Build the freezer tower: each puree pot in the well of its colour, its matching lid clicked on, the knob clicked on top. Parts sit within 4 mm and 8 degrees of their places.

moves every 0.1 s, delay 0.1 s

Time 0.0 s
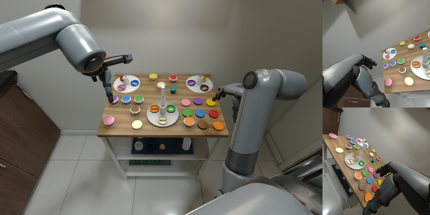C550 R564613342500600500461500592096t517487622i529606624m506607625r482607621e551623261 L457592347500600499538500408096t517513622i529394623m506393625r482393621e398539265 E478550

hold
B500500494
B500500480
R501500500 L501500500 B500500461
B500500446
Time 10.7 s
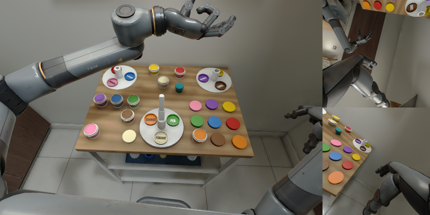C555 R611611301500600500509500600096t517487622i529606623m506607625r487540567e562621236 L535545358569463562427460556096t517513622i529394623m506393625r487460567e411569299 E505555

R500500500 L479510511456494485500e487507487
L479516511457493487500e487504487
L479522511457492489500
L478528509458491492500
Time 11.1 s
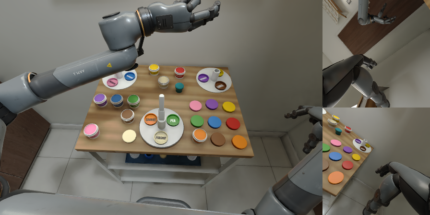C555 R611611301500600500509500600096t517487622i529606623m506607625r487540567e562621236 L525550364556498583419519555096t517513622i529394623m506393625r487460567e405571293 E505555

L477529508459490495500e487498489
L475530506459489497500e487494490
L472530504461488500500e487490491
L469527502463487503500e487486492
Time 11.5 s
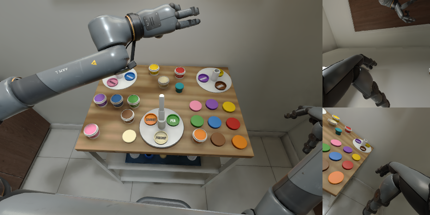C555 R611611301500600500509500600096t517487622i529606623m506607625r487540567e562621236 L514565368545546577416552519096t517513622i529394623m506393625r487460567e399570289 E505555

L466522499465487505500e488484493
L463516496468486507500e490484494
L463511493472487508500e490481494
L465505491475488508500e491480495
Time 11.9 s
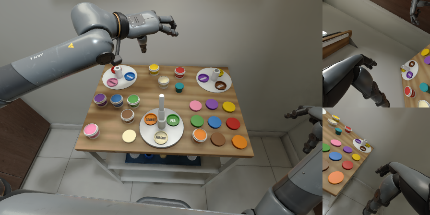C555 R611611301500600500509500600096t517487622i529606623m506607625r487540567e562621236 L499576366528582549414545474096t517513622i529394623m506393625r487460567e394564285 E505555

L468501489478489508500e493484495
L471499488481490508500e495487496
L474498487484492507500
L478496487486493506500
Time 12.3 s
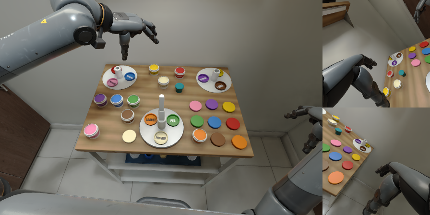C555 R611611301500600500509500600096t517487622i529606623m506607625r487540567e562621236 L484578361512597522417522448096t517513622i529394623m506393625r487460567e391557283 E505555

L481495488489494505500
L485495490491495505500e497493497
L489497491492497504500e498497498
L492497494494498503500e498497498
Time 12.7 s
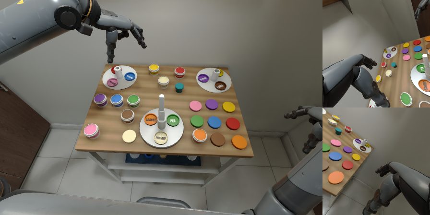C555 R611611301500600500509500600096t517487622i529606623m506607625r487540567e562621236 L475577355503600506421506438096t517513622i529394623m506393625r487460567e389552281 E505555

Re501502502 L495499497e499498499
L498500498499499501500
hold
hold
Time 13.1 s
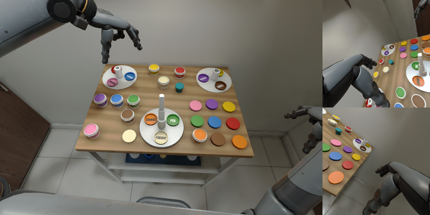C555 R611611301500600500509500600096t517487622i529606623m506607625r487540567e562621236 L472576353500600500423500436096t517513622i529394623m506393625r487460567e388551280 E505555

hold
R502499502500495500500t500504501i500496501m500496500e512500496 L498513501500502500500t500496501i500504501m500504500
R504498505500490500500t500510502i499491501m500490500e524499492 L496528502500504499500t500490502i499509501m500510500
R506502507500486500500t500511502i499489501m500488500e530497487 L495539501500505499500t500489501i499511501m500512500
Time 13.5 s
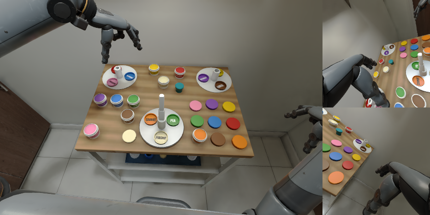C555 R612611302500600500506500600096t517488622i529605624m506606625r487540567e564621236 L472578353500600500422500437096t517512622i529395624m506394625r487460567e388551280 E505555

R507507509500483500500t500511501i499488500m500488500e533495483 L496545500500505500500t500489501i499512500m500512500
R506509510501481500500t500511500i499489500m500488500e535494482 L497549499500505500500t500488500i499511500m500512500
R505510510501481500500t500509500i500495500m500495500e535491482 L499550499500505500500t500495500i500502500m500502500
R504510511501481500500t500503500i500496500m500495500e534488484 L502549499500504500500t500485500i500506500m500507499r500499498
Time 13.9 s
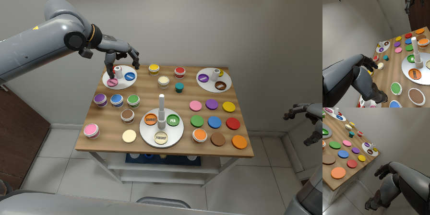C555 R614613306500600500481500598073t517502624i528590625m506592625r487540567e579619229 L470597353501600500418500443073t517499624i528410625m506408625r487460567e387558277 E505555

R503510512501481500500i500499500m500499500e534486487 L504548499501503500500t500498500i500503500m500503500r500499500
R502511512500481501500t500507500i500496500m500495500r500500499e530486492 L506546500t500492500i500505500m500505500
R501511513500482501500t500500499i500499500m500498500r500500501e523488501 L506542502t500503500i500501500m500501501r500500501
R498511515501482500500t500503500i500497500m500497500r500500499e522488503 L505531503
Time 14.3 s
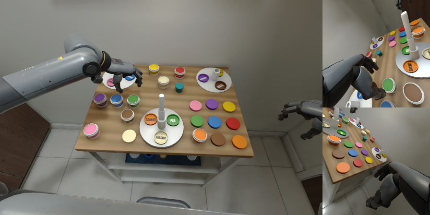C555 R616618310500600499454501589064t517506624i527587625m506587625r487540566e593614224 L472618352500600500415500447059t517490624i527414625m506414624r487459566e389567276 E505555

R496511515501481500500t500498500i500501500m500501500r500500501e520488505 L502519502i500499500
R493510515501481500500 L501508501
R488509515501482500500i500501500m500501500
R480508517500482500500
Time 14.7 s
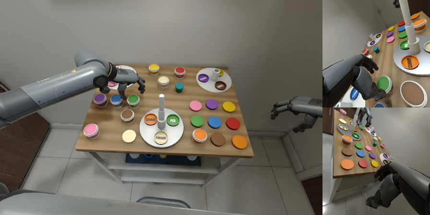C555 R614623317500600500431500572062t517507624i527586625m506586625r487540567e601609227 L473628353500600500415501447061t517492624i527414625m506414625r487459566e391572277 E505555

R472507517500482500500
R461505515500483500500e507494511
R452503511500485500500e505495507
R447500505500487500500 L500500499
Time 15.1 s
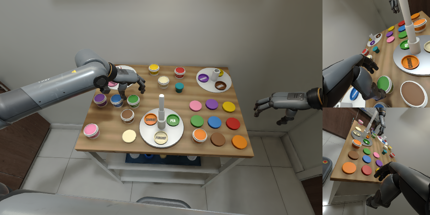C555 R602626324500600500414500551062t517507624i527586625m506586625r487540567e604607234 L473628353500600500415501447061t517492624i527414625m506414625r487459566e391572276 E505555

R445498499500488501500
R446498494501488501500
R447499491501487500500
R448501487500486500500
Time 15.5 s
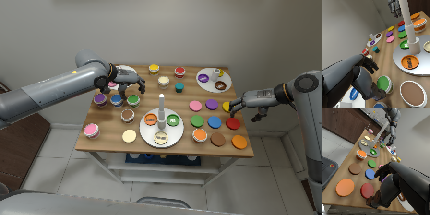C555 R578626324500600500406500533062t517507624i527586625m506586625r487540567e602608237 L473628353500600500415501447061t517492624i527414625m506414625r487459566e391572277 E505555

R449501485500484501500
R451502483500483501500e502498506
R455503482499482501500e504497507
R462504482499482500500
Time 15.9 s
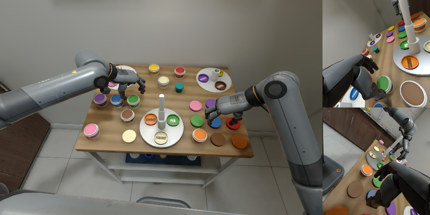C555 R556626318500600501400500510062t517507624i527586625m506586625r487540567e600609238 L473628353500600500415501447061t517492624i527414625m506414625r487459566e391572277 E505555

R468504484500484501500
R477504488500488501500
R486502493500493500500
R494500497500497500500
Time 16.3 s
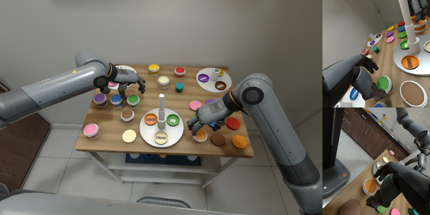C555 R541628311500600500401500486062t517507624i527586625m506586625r487540567e599609242 L473628353500600500415501447061t517492624i527414625m506414625r487459566e391572277 E505555

hold
hold
R500508501
R499517501
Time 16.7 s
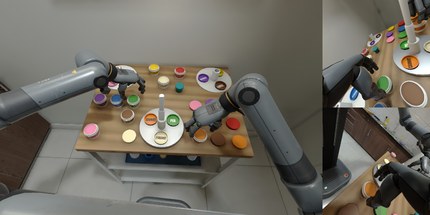C555 R540628310500600500401500484062t517507624i527586625m506586625r487540567e598609242 L473628353500600500415501447061t517492624i527414625m506414625r487459566e391572277 E505555

R500521500
R500520500
R500515500
R500510500t500501500i500497500m500497500
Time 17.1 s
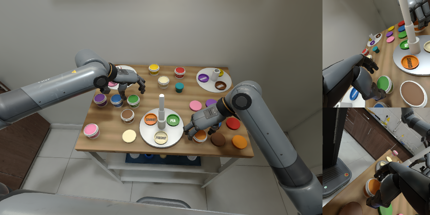C555 R540636310500600500401500484062t517507624i527586625m506586625r487540567e598610240 L473628353500600500415501447061t517492624i527414625m506414625r487459566e391572277 E505555

R500505500t500507500i499492500m500492500
R500502500t500511500i499488500m500488500
R500501500t500511500i499488500m500488500
Rt500510500i499493500m500493500
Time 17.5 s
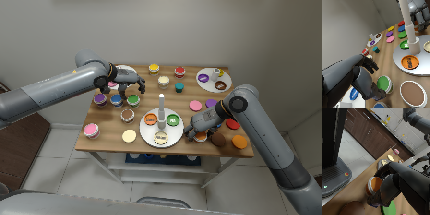C555 R540639310500600500401500484050t517512624i526579625m506579625r487540567e598610239 L473628353500600500415501447061t517492624i527414625m506414625r487459566e391572277 E505555

Rt500497500i500500499m500495500
Rt501509499i500494499m500496499r500500498
R500498500t502521496i499488498m500491497r500500497
R500486501t503532492i499485497m500487495
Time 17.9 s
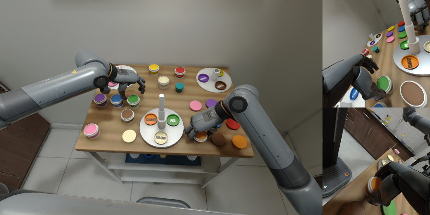C555 R540639310500600500401500484043t517515624i526575625m506573625r487540566e598610239 L473628353500600500415501447061t517492624i527414625m506414625r487459566e391572277 E505555

R499472504t502530492i499485497r500500497
R492466516500499501500t502531492i499482496m500485495r500500497
R485468531500498501500r500500497e495490544
R478473540500497500500t503530492r500500497e494483552
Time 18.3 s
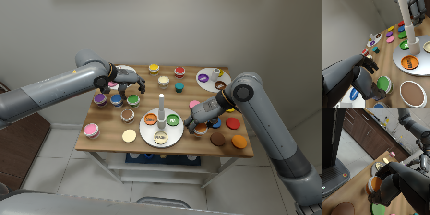C555 R537628316499600500401499483040t516517624i526575625m506572625r487540562e598609246 L473628353500600501415501447061t517492624i527414625m506414625r487459566e391572277 E505555

R473479541500497500500e487482551
R468484538500496500500r500500497e479485547
R464488534500495500500
R458493528501494500500
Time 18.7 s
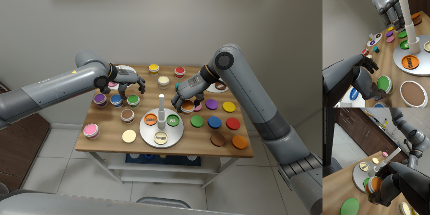C555 R525619332500600499403500477039t516517624i526574625m506572625r487540559e592601268 L473628353500600500415500447061t517492624i527414625m506414625r487459566e391572277 E505555

R453499521501493501500r500501498
R451507508501492501500
R452513496501491500500
R458518485501493500500t504530492r500502499
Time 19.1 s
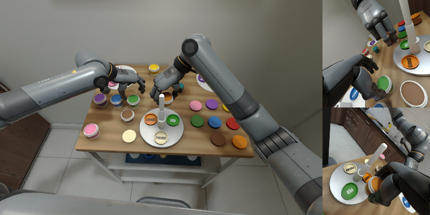C555 R505620339500600499406500466039t516517624i526574625m506572625r487541557e579596282 L473628353500600500415501447061t517492624i527414625m506414625r487459566e391572276 E505555

R466520479500494501500
R478518480500496501500
R489512486
R496506493
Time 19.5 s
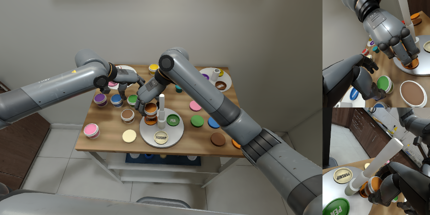C555 R492628331500600499409500459039t517517624i526575625m506572625r486543556e571598282 L473628353500600500415501447061t517492624i527414625m506414625r487459566e391572277 E505555

hold
hold
R501505500500499501500 L498509500
R501511500499499502500 L497518500
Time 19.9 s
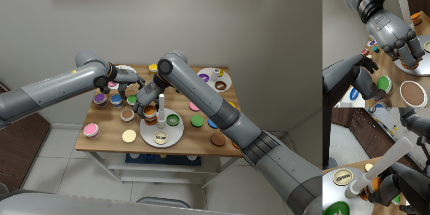C555 R491629330499600500409499459039t517517624i526575625m506572625r486543556e571600281 L473628353500600501415501447061t517492624i527414625m506414625r487459566e391572277 E505555

R501514500 L498522500
R500514500 L499521501
R500511500 L499517500
R500507500t503523495i499486497m500488496 L499512500500500500500t500498500i500502500m500503500
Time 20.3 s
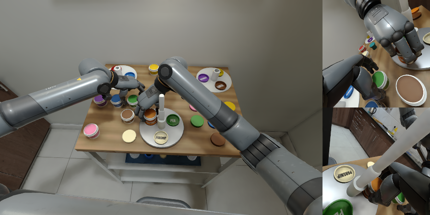C555 R491635330498600499409497458039t517517624i526575625m506572625r486543556e571601279 L472637353500600500415500447061t517492624i527414625m506414625r487459566e392576276 E505555

Rt501508499i500495499m500496499 L500506500t500493500i499508500m500509500
Rt500499500i500501500m500501500 Lt500489500i499512500m500512500
Rt500499500 L500501500t500490500i499512500m500513500
Rt500499500i500502500m500502500 Lt500490500m500506500
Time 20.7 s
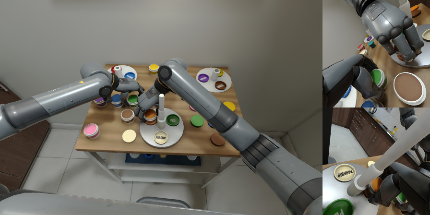C555 R491636331498600499409497458043t517515624i526576625m506573625r486543556e571601279 L472640353500600500415501447045t517485624i526423625m506424625r487459566e393577276 E505555

Rt500499500i500502500m500502500 L500500500t500502500i500501500m500501500
Rt500496500i501506500m500507500r500499502 Lt501490498i500506499m500505498r500500499
Rt500490500i501510500m500512500r500499505 Lt502479495i499511497m500511496r500500497
Rt500493500i501508500m500510500r500499505 Lt503469492i499516497m500514495
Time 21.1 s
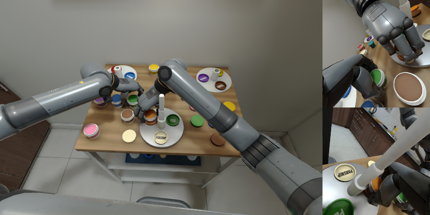C555 R492636331498600499409497458050t517513624i527580625m506578625r486543557e571601279 L472640353500600500415501447042t517484624i526424625m506427625r487459566e393577276 E505555

Rt500496500r500499505 Lt502471493i499515497r500500497
Rr500499505 Lt503470492i499518496m500515495r500500497
R500499499r500499505
R500496500 L500497500r500500497
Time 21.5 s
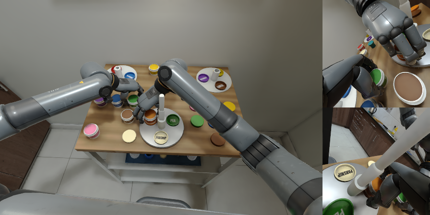C555 R492636330498600499409497458063t517507624i527586625m506586625r487541564e571601279 L472640353500600500415500447039t516482623i526425625m506428624r487459562e393577276 E505555

R501484500r500499502 L500484500
R502471501500501500500 L501471501500502500500r500500497
R509462505500503500500 L504468505500509500500
R519460510500506500500 L507473508500516500500
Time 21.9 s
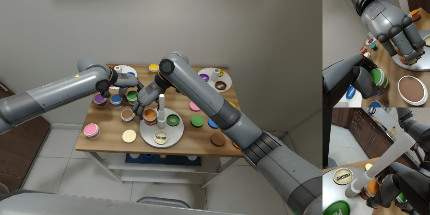C555 R492627331498600499409498459063t517507624i527586625m506586625r487540567e572600280 L472632354500600500414501450039t516482623i526425625m506428624r487459559e392574276 E505555

R533469514500511500500 L510480509500519500500r500499498
R544483515500516500500e522502490 L514488507500519500500
R549494510500518500500 L517492503500519500500
R550500504500518500500 L518493500500519501500
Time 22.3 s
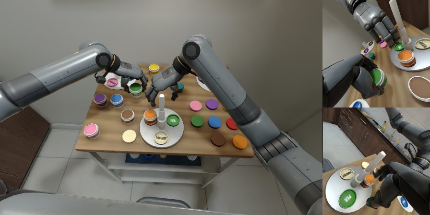C555 R508616337498600500403498477063t517507624i527586625m506586625r487540567e579598279 L477624357501600500403501476039t516482623i526425625m506428624r487458557e396572284 E505555

R549503497500518499500 L521495497500519501500
R548506492500518499500 L523497495500518500500
R547508488500518500500 L526498491500518500500
R547509484500518499500 L529499487500519500500
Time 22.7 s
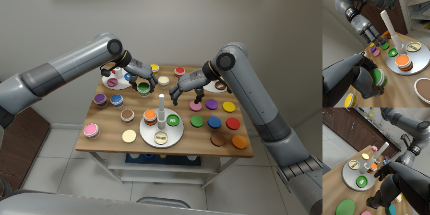C555 R529618335498600501400498505063t517507624i527586625m506586625r487540567e591602267 L487623355500600500400500504039t516482623i526425625m506428624r487458557e404573292 E505555

R546510479500518499500e519510453 L531501483500519500500
R546510475500518499500e516510449 L534502479500519500500
R544510473500517499500e514506447 L536504474500518500500
R543510472500517499500e510502446 L538506469500518500500
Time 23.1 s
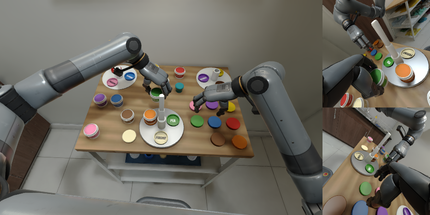C555 R549622326498600502405498532063t517507624i527586625m506586625r487540567e601607246 L501623348500600500406501533039t516482623i526425625m506428624r487458557e413575298 E505555

R543509471500517499500e506500445 L534508465500517500500
R543509470500517499500e502499446 L528510464500515500500
R541508472500516499500e498497450 L517509471500511500500
R538507475500515499500e494496457 L508507481499507500500
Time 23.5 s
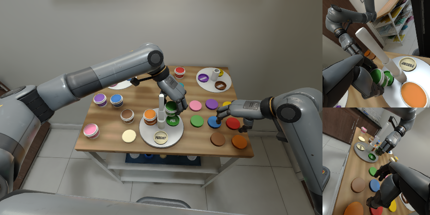C555 R568626313500600502417498556063t517507624i527586625m506586625r487540567e603607221 L515627333500600500416500555039t516482623i526425625m506428624r487458557e421578301 E505555

R528505483500511500500 L502504491
R517503491499507500500
R508501496
R502500499500501499500
